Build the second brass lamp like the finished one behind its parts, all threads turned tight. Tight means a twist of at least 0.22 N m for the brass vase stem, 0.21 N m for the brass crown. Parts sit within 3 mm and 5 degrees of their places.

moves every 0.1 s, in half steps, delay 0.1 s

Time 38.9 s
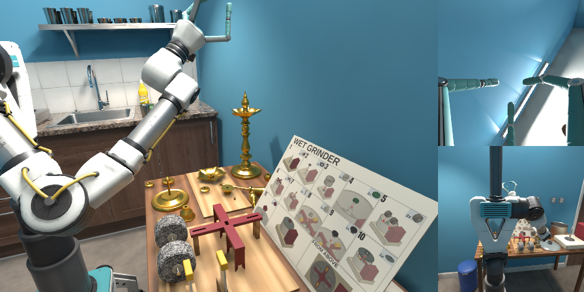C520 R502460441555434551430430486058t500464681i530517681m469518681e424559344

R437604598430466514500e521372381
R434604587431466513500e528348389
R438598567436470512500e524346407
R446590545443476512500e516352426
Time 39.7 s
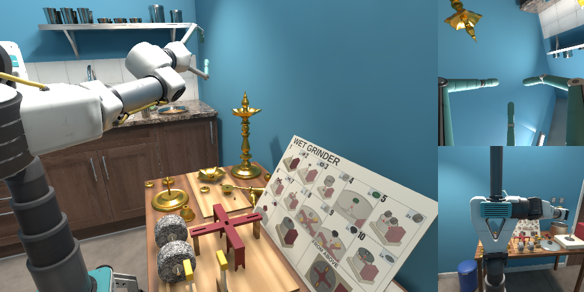C520 R483496465537494593440422518058t500464681i530517681m469518681e430515314

R453582489440484511500e494416482
R445592475430482514500
R440600456423482515500
R438604437418482516500
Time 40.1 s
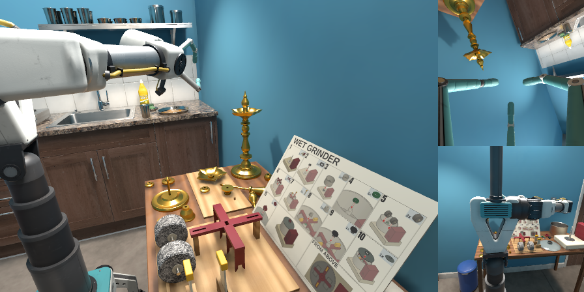C520 R475513462527528592443428538058t500464681i530517681m469518681e430498311

R438604421417482514500
R440602410419484513500
R442600400420486512500
R443596395420488512500
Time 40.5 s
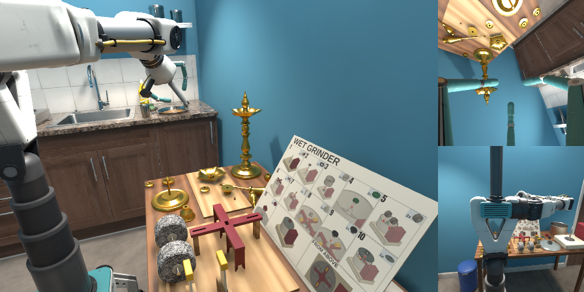C520 R464534447515568572443447562058t500464681i530517681m469518681e429492310

R446596392422488511500
R444596394422488511500e523478526
R447596397425488511500e528482532
R448594401427490511500e533486542
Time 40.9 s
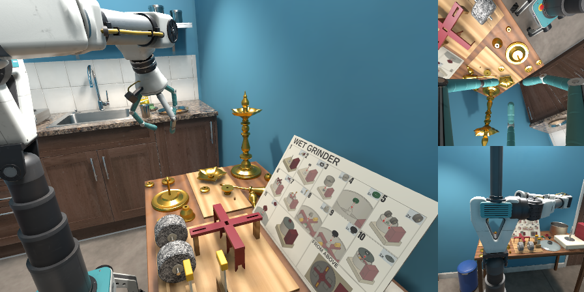C520 R455552427506593537440474576058t500464681i530517681m469518681e432488313

R457578417438492508500e531492539
R466560438452494507500
R479534463471496502500
R486514483486498501500
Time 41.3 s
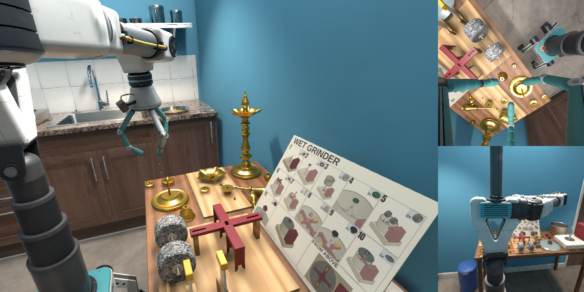C520 R448566411501600504437497578058t500464681i530517681m469518681e437486320

hold
R497498500
hold
hold
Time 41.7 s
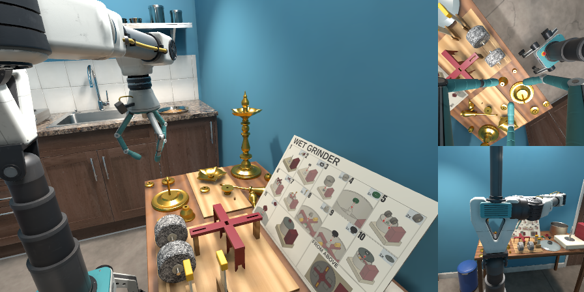C520 R447567409501600500437500578058t500464681i530517681m469518681e438486321

hold
R497498502
R495498504
R494496505
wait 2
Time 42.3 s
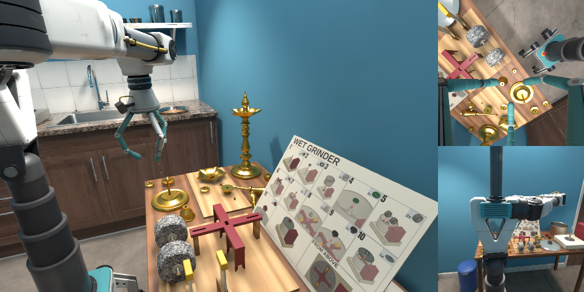C520 R447567409501600500437500578058t500464681i530517681m469518681e438486322

hold
hold
B500498503
B500493512
B501485523
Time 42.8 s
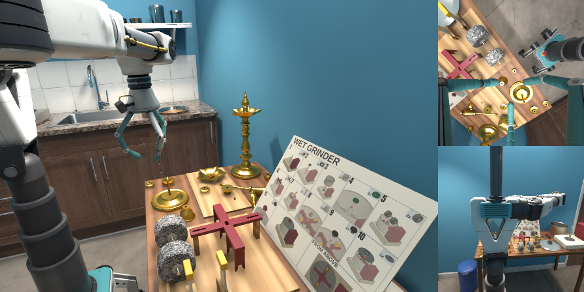C520 R447567410501600500436500577058t500464681i530517681m469518681e439486322

R500500497 B501478534
B502471544
B503466554
B504461562
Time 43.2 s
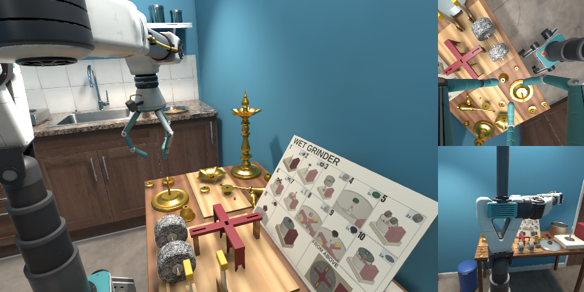C520 R452567413501600500429500570058t500464681i530517681m469518681e450486323

B504457569
B504453575
B505450579
B506449582
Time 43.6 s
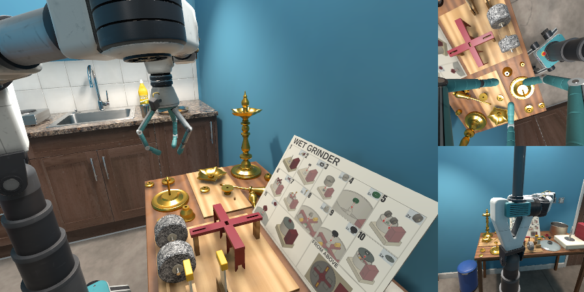C520 R460567419500600500416500554058t500464681i530517681m469518681e475486331

B506448583
B506448583
B505449581
B505451578
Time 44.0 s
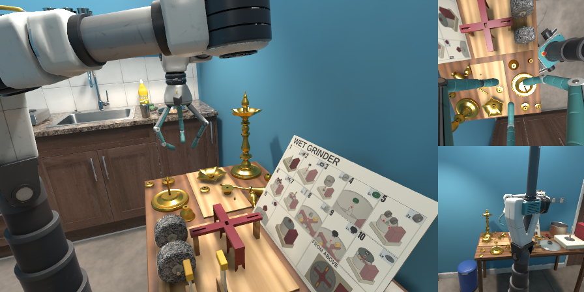C520 R468567429500600500405500533058t500464681i530517681m469518681e504486347

B505454573
B504458567
B503463559
B502469550
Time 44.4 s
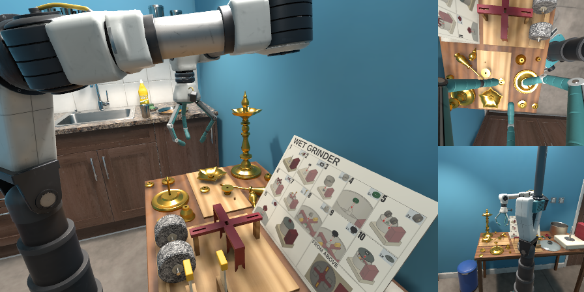C520 R473567439500600500401500513058t500464681i530517681m469518681e525486368

B502475541
B501481530
B501488519
hold
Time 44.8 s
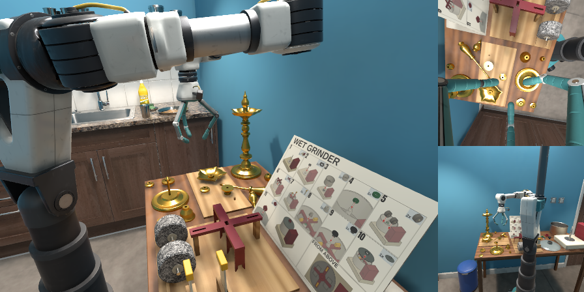C520 R474567445500600500400500502058t500464681i530517681m469518681e534486382

hold
hold
hold
hold
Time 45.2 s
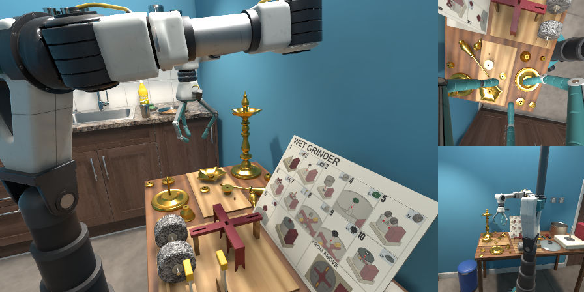C520 R473567446500600501400500501058t500464681i530517681m469518681e535486384

hold
hold
hold
hold
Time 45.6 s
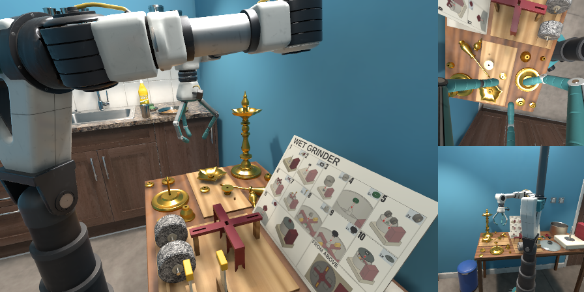C520 R474567445500600501400500501058t500464681i530517681m469518681e536486383

hold
R495514491500492500500
R491530482500482500500
R487552470500470500500
R484564464500464500500
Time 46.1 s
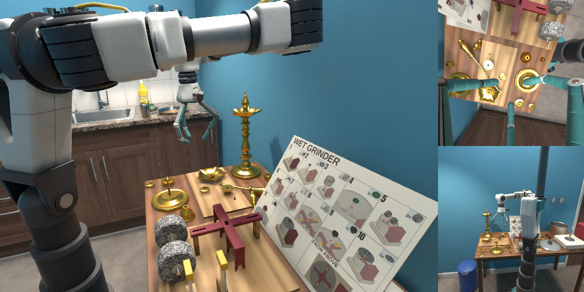C520 R474569445500600501400500497058t500464681i530517681m469518681e536487382

R482574461500458500500
R481578459500456500500
R479580458500456500500
R481580456500456500500e503528488
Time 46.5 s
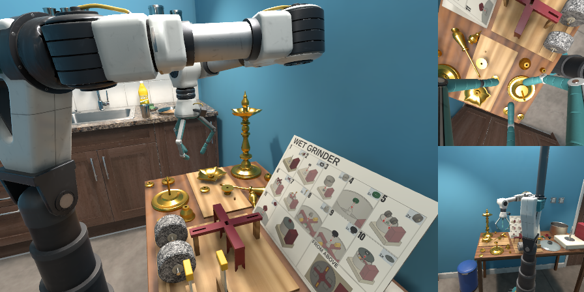C520 R471581439500600500403500475058t500464681i530517681m469518681e536492381

R481580456500456500500e501526492
R482578458500456500500
R481578459500456500500
R481578459500456500500
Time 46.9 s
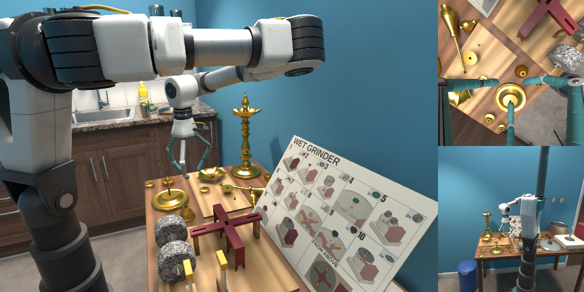C520 R469595431500600500413500451058t500464681i530517681m469518681e537497381

R481578459500456500500
R482576461500458500500
R487568467500468500500e495526504
R491556479500480500500
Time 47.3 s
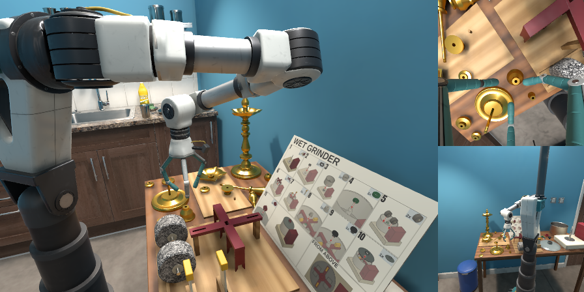C520 R466608425500600500428500430058t500464681i530517681m469518681e536503382

R494534489
R496516495
R496502498502498499500
hold
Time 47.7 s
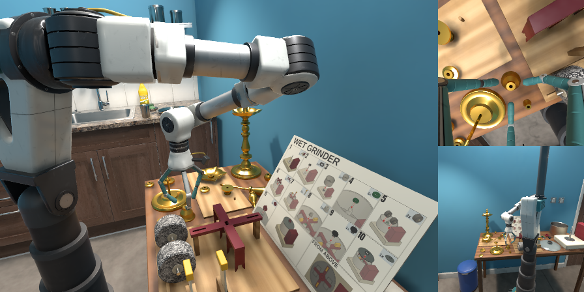C520 R465616422500600500435500424058t500464681i530517681m469518681e535506383

R497498500
hold
hold
hold
R497520500500502500500
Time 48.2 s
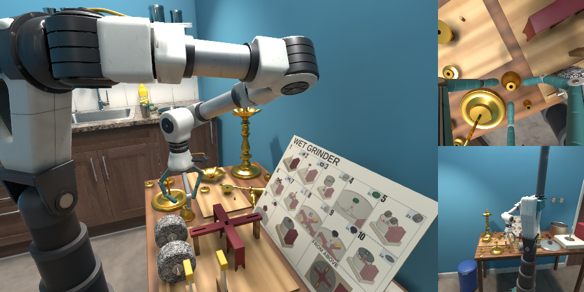C520 R465616422500600500435500424058t500464681i530517681m469518681e535506383

R496544498
R496564498
R496568501
R497556500e491524515
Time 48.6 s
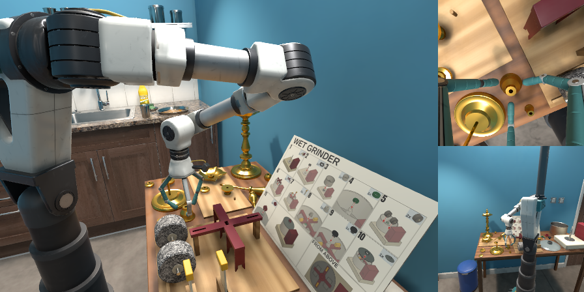C520 R465623422500600500435500424058t500464681i530517681m469518681e534509385

R497540500500500500500
R499520498
hold
hold
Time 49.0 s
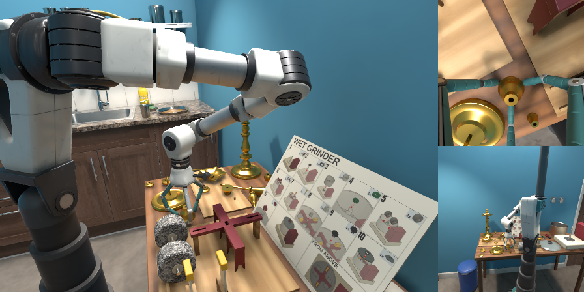C520 R465629422500600500434500424058t500465681i530517681m469518681e533512388

R497500500
R497498500t500501499m501500500
Rt500504499i496498499m505498499
R497500500t500508498i491495497m509495497
Rt500512496i485491494m514491494
R499500498t500517493i479488491m521488491
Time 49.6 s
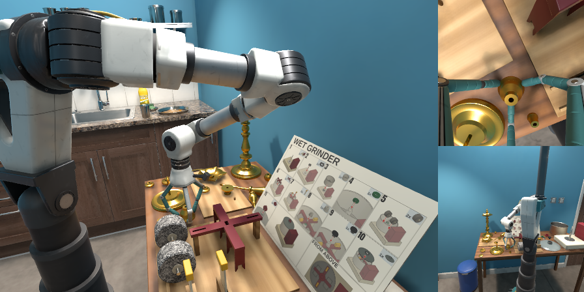C520 R465630422500600500435500424050t500469679i528516679m473515679e533512388

Rt500519492i475486489m524487489
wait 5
R496496498
R496494498
R497488500
R497480500
R497472500
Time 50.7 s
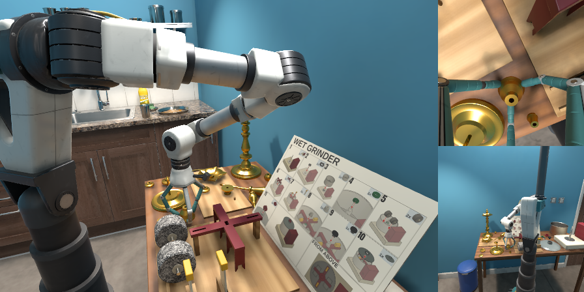C520 R465630422500600500435500424048t500471678i527516679m473515679e533512387

R497466500
R497462500
R497470500m525488489
hold
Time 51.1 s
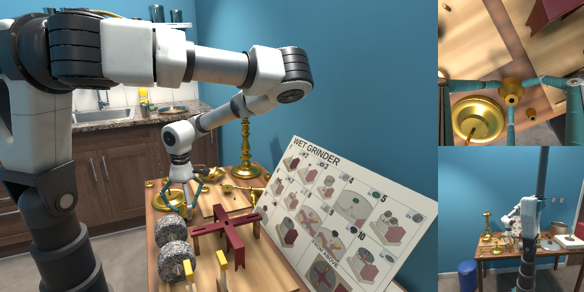C520 R465625423500600500435500424048t500471678i527516679m473515679e534510386

hold
hold
Rt500516494i474487488
hold
R497492500
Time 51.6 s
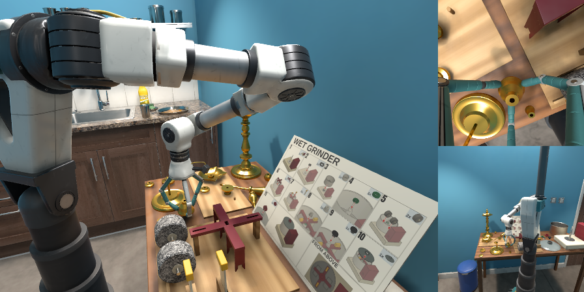C520 R465623422500600500435500424048t500471678i527516679m474516679e534510386

R497486500
R497478500
R498468497
R496454501
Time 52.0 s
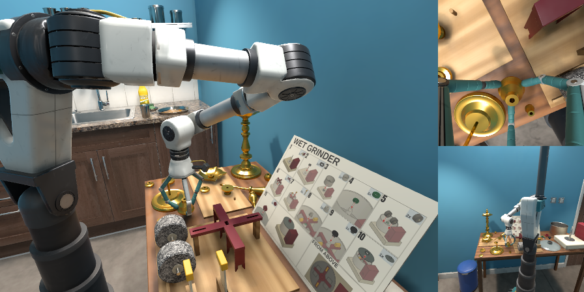C520 R465621423500600500435500424048t500471678i527516679m474516679e534509385

R491440507e502472496
R479426524e498468514
R463414544e491462540
R450412562
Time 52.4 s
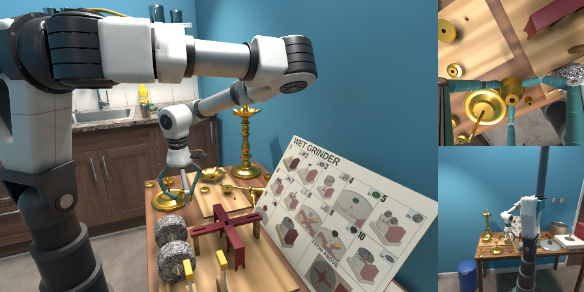C520 R463612425500600500435500424048t500471678i527516679m474516679e535505385

R439416578
R434436587
R429458594
R434484585e451500590
